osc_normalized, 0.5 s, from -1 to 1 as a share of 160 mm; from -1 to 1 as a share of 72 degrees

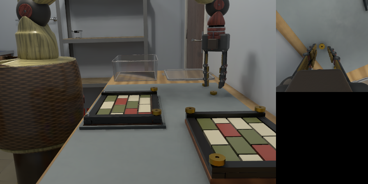R 682 -295 64, 0 0 -100, -67 74 0, 42. Camera 140 -1132 268, 26 93 -24, 96 -28 -3

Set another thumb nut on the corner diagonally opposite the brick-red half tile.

[0.002, 0.000, -0.013, 0.000, 0.000, 0.000, 0.36]
